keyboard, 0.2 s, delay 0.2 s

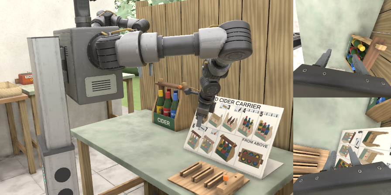R 222 402 1167, -11 89 45, 34 -39 85, 38. L -17 252 1644, 0 100 0, 80 0 59, 66. Camera 592, -1 23 97, 100 5 0

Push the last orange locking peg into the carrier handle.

R> d6 f12 s45 e2 j7 z3
